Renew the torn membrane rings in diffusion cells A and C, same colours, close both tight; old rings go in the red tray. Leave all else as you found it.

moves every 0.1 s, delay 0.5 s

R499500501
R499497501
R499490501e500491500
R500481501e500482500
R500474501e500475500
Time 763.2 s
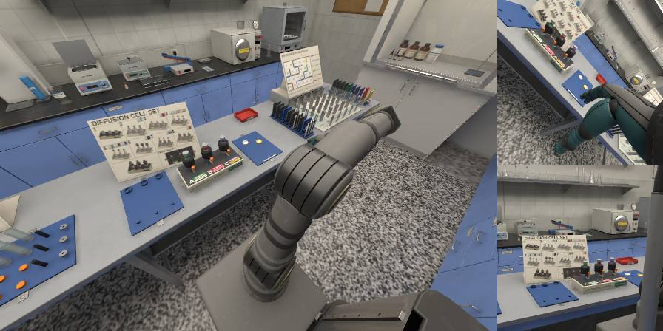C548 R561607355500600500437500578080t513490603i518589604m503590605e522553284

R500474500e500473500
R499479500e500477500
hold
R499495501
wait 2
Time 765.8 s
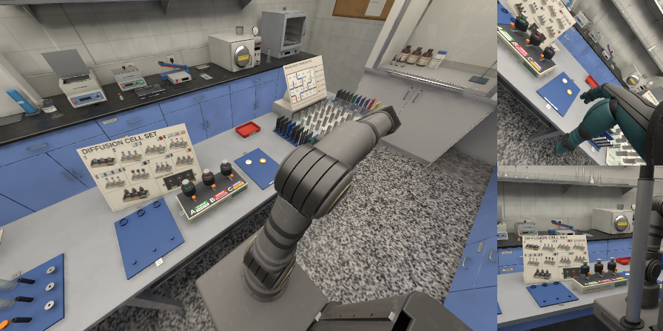C548 R561607355500600500437500578080t513490603i518589604m503590605e522553284

R383523556497479498500
R343527552497474498500
R311528533499470498500
R292527502500467499500e478501511
R292523468502467501500e477501507
R310518439503468503500e478501504
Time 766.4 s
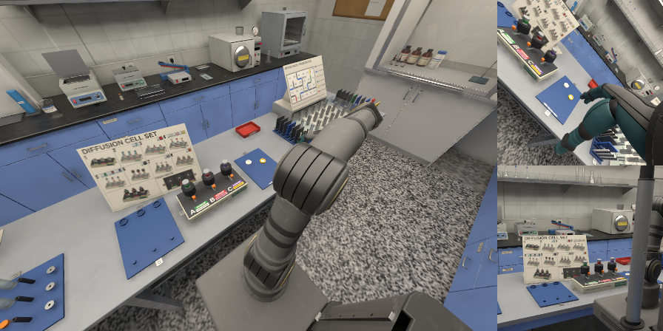C548 R546611365501600498430502571080t513490603i518589604m503590605e520553287

R342513424503472505500e480501500
R383508426502478505500e484500498
R427504445501486504500e490500498
R463501470
hold
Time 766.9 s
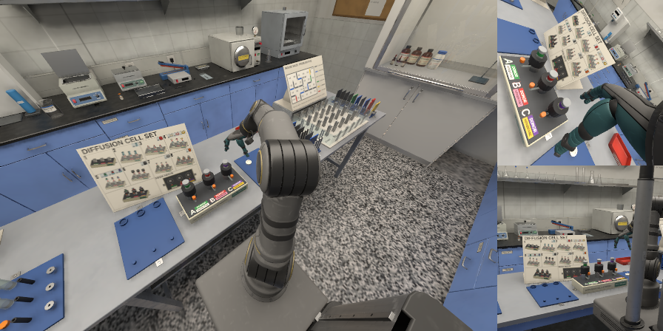C548 R469622369505600497407506535080t513490603i518589604m503590605e512553292

hold
hold
hold
hold
hold
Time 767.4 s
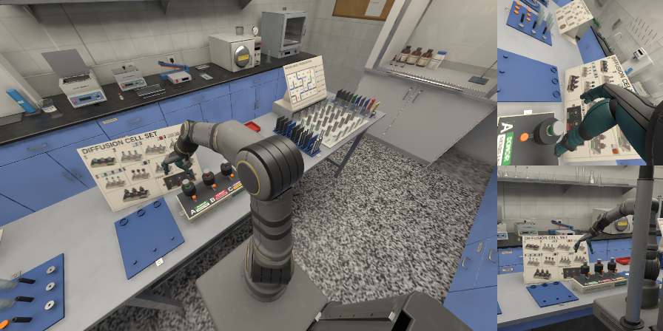C548 R431624346501600500401501512080t513490603i518589604m503590605e507554291

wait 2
R502502502t500503501i500497501m500497500
R504505503t500509501i500491501m500491500
R506509504t500512501i500489501m500488500
R507512504t500512500i500488500m500488500
R508514504t500506500i500496500m500497500
R508515505t500508500i500495500m500497500
R507513505t500503500i500498500m500498500
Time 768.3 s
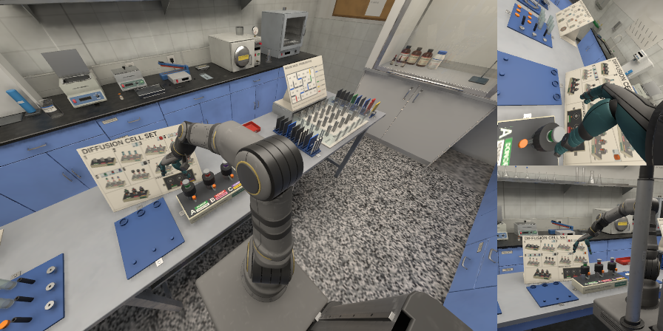C548 R431625346500600500401500511080t513492604i518586605m503587605e507554292

R506510504t500503500i500496500m500495500
R504506502t500503500i500499500m500499500
Rt501515499i500491500m500496500
Rt500501500i500499500m500498500
Rt500497500
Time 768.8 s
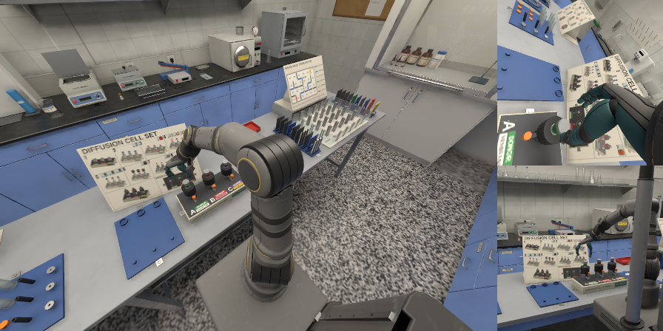C548 R433630347500600500401500511058t513505605i518575606m503577605e508554294

hold
hold
R500506501t500504500i500496500m500495500
R500511501
R500515501i500496500m500495500
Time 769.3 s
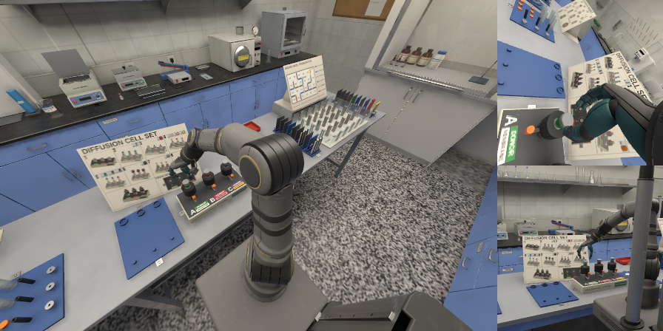C548 R434632348500600500401500511044t513513604i518569606m504572605e508554294

R500515501t500504500i500495500m500495500
R500512500t500504500i500495500m500495500
R500508500t500504500i500495500m500495500
Rt500504500i500494500m500495500
Rt500504500i500494500m500495500
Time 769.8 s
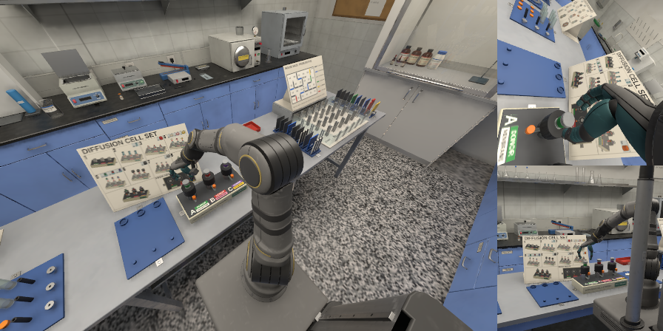C548 R434634348500600500401500511044t513511605i518568606m504568605e508555296

Rt500504500i500494500m500495500
Rt500505500i500494500m500495500
Rt500505500i500494500m500495500
Rt500502500m500495500
Rt500500499i500499500m500495500
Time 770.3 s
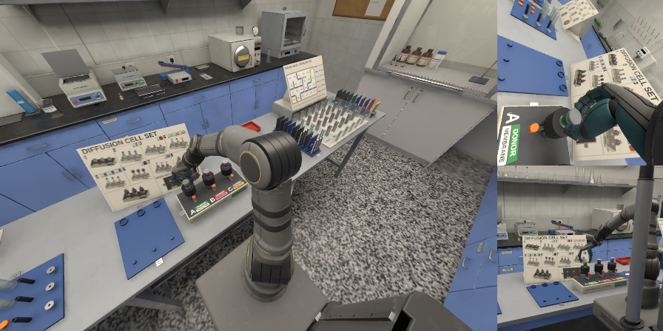C548 R434638348500600500401500511030t513517605i518560606m504560605e508556298

Ri500500499
Rt500508498i500494498m500499499
Rt501514497i500491497m500499498
R500498501500502500500
R500492501500507500500m500497499
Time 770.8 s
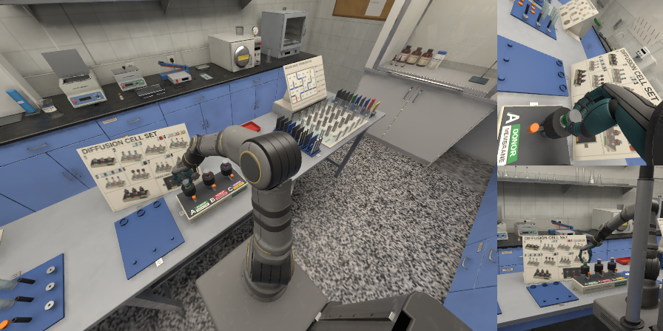C548 R434638348500600500401500511023t513519605i518555606m504554606e508556298

R497486497500512500500t501512498
R487483487500515500500i499491498
R476488476500516500500
R465499466500517500500
R460512461500517500500t502514497i499490497m500496498
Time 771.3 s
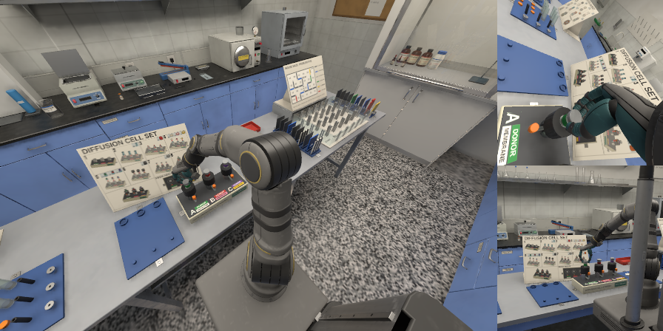C548 R434637348500600500401500514021t513520604i518554605m504554605e508555297

R460525460500517500500
R462534463500516501500t502515496i499489496
R468541469500516501500
R474545475500515501500
R481548481500514501500
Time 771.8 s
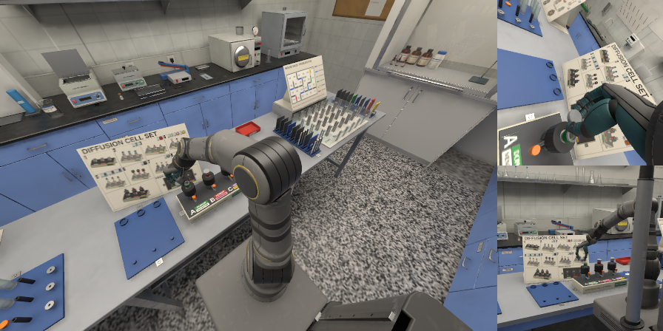C548 R425635339501600500407501536020t512521605i518554606m503554605e505553288

R487550486500515501500
R491549491501515501500
R495545496501516500500
R497536500502517500500
R499526502502518500500
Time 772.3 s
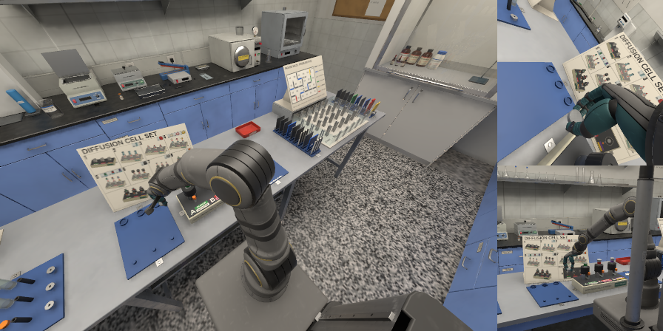C548 R412652326501600499417501556020t512521605i518554605m503553605e491556288

R500517502502515501500
R500508501501510501500
hold
hold
hold
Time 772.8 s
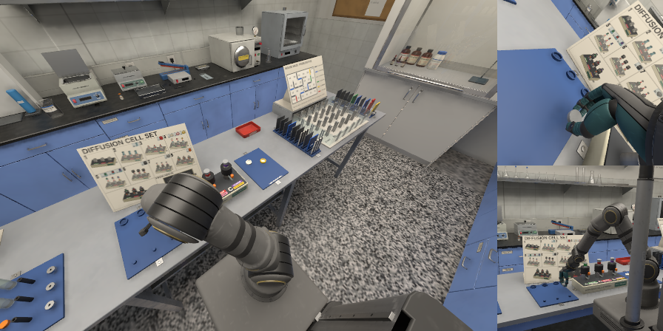C548 R410669323501600499430501571020t512521605i518553605m503553605e472565273

Rt502512497i499491497m500497499
R501500501500501500500t501505499i500497499m500499500
Rt500499500i500501500m500501500
R500500501500502500500t500499500i500501500
Rt500498500i500502500m500502500
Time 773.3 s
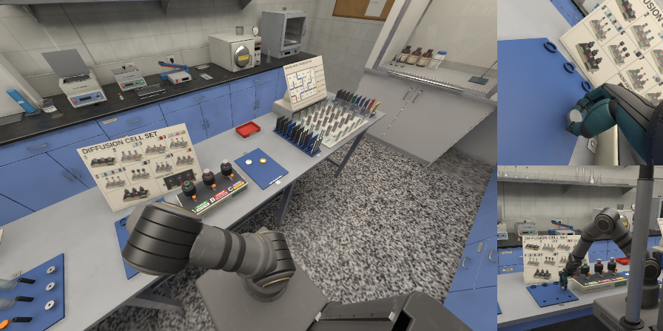C548 R410672323500600500438500579020t512521605i518553605m503553605e469568269

R500499501500503500500t500498500i500502500m500503500
R501494501500509500500t500495500i500506500m500506500
R501487501500515500500t500491500i500511500m500511500e507494502
R501475501500520500500t500487500i500515500m500515500e513489504
R501464502500522500500t500486499i500516499m500517500e518485505
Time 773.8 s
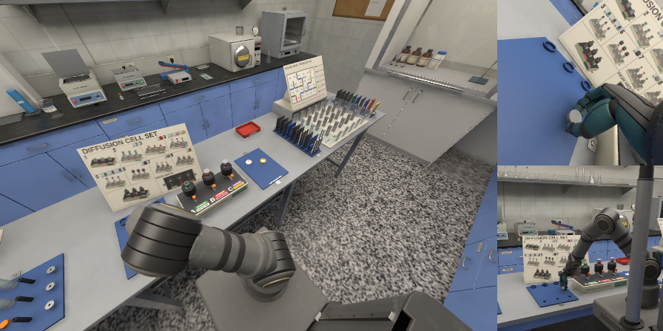C548 R410672323500600500440500580024t512518605i518556606m503555605e469568269

R504452504500523500500t500491500e523482504
R507444507499523500500i500506500
R513440513499523500500i500502500
R519440519499523500500
R526445526500523499500
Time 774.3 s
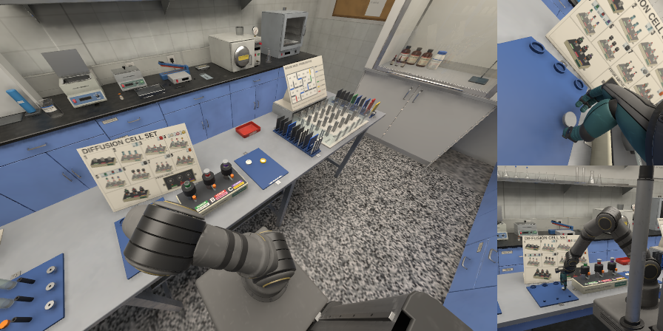C548 R410665323500600501457499590051t512506605i518571606m503570605e472565269

R532452532500522499500
R538463538500523499500
R542474542500523500500
R542493542500523500500
R539511539500523499500
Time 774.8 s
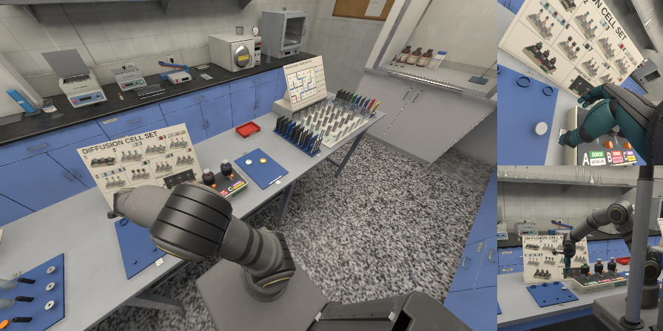C547 R415642329499600500488500599062t512502605i518577605m503577605e483558272

R527529527500523499500
R515540515500523499500
R505539506500522500500
R502531502500525500500
R501518501500538500500
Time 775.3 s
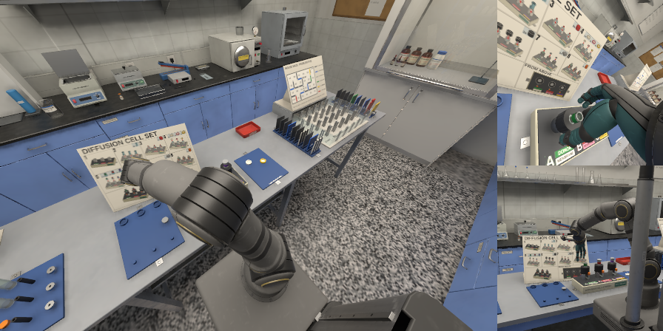C548 R431633345499600500521500598062t512502605i518577605m503577605e487556276

R501508501501553500500
R499503500500564500500
R499501500500569500500
R500501500499570500500
R500500500499567500500
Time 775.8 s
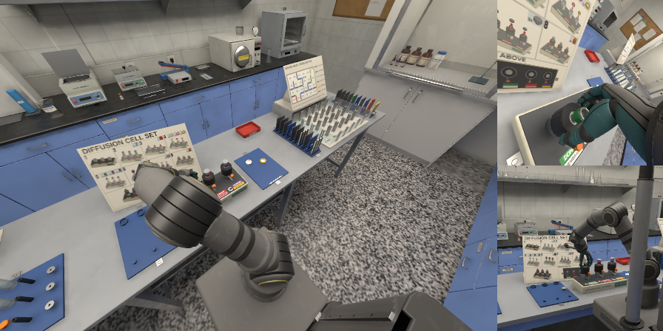C548 R435647349500600500555500583062t512502605i518577605m503577605e473564277

R501500500499548500500
R501499500499527500500
hold
hold
hold
